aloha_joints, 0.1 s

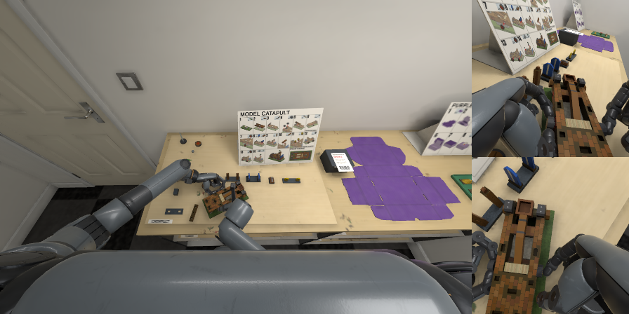R joints -16 11 -57 107 -12 -75 146, 319 50 64, 19 71 -68, 13 -70 -70, 13, tips 17 25 124, 25 66 125, 6 44 75, -13 40 67. L joints 15 37 -42 83 97 -54 -24, 411 81 41, -54 -46 -71, -69 72 5, 5, tips 14 -31 107, 25 -60 108, 6 -45 63, -14 -43 57. Torso joints 871. Base. Head 0 56. Camera 120 -1 774, 56 0 -83, 0 -100 0
[0.266, 0.643, -0.736, 1.448, 1.686, -0.948, -0.425, 0.05, 0.014, -0.031, 0.107, 0.025, -0.060, 0.108, 0.006, -0.045, 0.063, -0.014, -0.043, 0.057, -0.272, 0.191, -1.003, 1.871, -0.211, -1.310, 2.543, 0.13, 0.017, 0.025, 0.124, 0.025, 0.066, 0.125, 0.006, 0.044, 0.075, -0.013, 0.040, 0.067, 0.871, 0.000, 0.000, 0.000, -0.001, 0.976]

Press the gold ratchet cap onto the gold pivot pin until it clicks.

[0.256, 0.642, -0.742, 1.456, 1.684, -0.944, -0.425, 0.00, 0.019, -0.042, 0.103, 0.024, -0.048, 0.102, 0.006, -0.045, 0.063, -0.013, -0.043, 0.057, -0.266, 0.187, -1.004, 1.864, -0.215, -1.294, 2.545, 0.14, 0.017, 0.025, 0.124, 0.025, 0.067, 0.125, 0.006, 0.044, 0.075, -0.013, 0.040, 0.066, 0.871, 0.000, 0.000, 0.000, -0.001, 0.975]
